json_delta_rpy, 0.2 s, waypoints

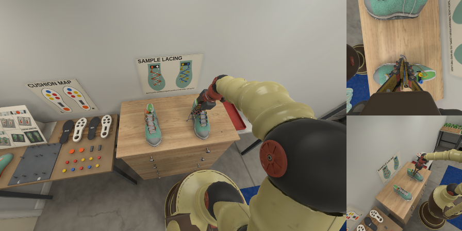R 489 -20 1105, 25 23 -94, 97 -5 24, 2. Camera 42 187 1729, 57 -9 -82, -16 -99 0

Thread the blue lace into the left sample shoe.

{"arm": {"position": {"x": 14.1, "y": -19.3, "z": 2.4}, "rotation": {"roll": -0.8, "pitch": -3.4, "yaw": 7.5}, "grip": 0.00}}
